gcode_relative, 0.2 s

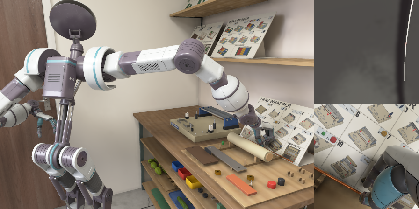R 237 -1052 873, 12 -16 -98, 58 -79 21, 3, tips 21 41 153, 24 75 155, 8 54 93. L 154 341 844, -36 -28 -89, -25 95 -19, 93, tips 21 -1 153, 30 -115 154, 6 -115 154. Base. Camera -1045 -810 1397, 93 27 -24, 28 -96 -2

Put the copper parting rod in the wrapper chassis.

T1 G91 G1 X-1.0 Y1.0 Z-12.8 A0.0 B0.0 C0.0 S3.4
T2 G91 G1 X0.0 Y0.0 Z0.0 A0.0 B0.0 C0.0 S93.0
